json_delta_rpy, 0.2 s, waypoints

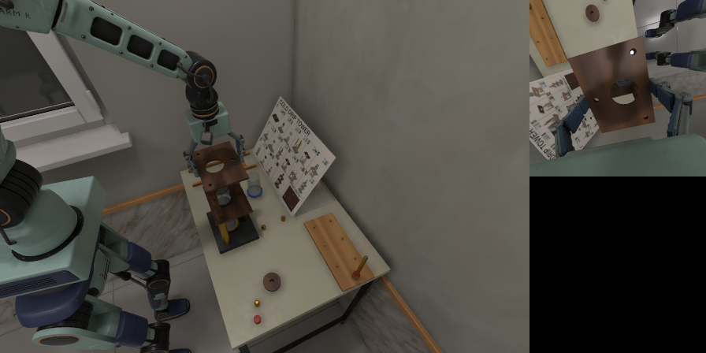R 444 120 339, 0 0 -100, -99 -17 0, 121. Base. Camera 472 -429 874, 12 66 -74, 97 -23 -4

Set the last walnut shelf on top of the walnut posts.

{"arm": {"position": {"x": -0.5, "y": 0.3, "z": -7.7}, "rotation": {"roll": 0.0, "pitch": -0.1, "yaw": 0.0}, "grip": 0.81}, "base": {"forward": 0.1, "left": 0.0, "turn_left": 0.0}}
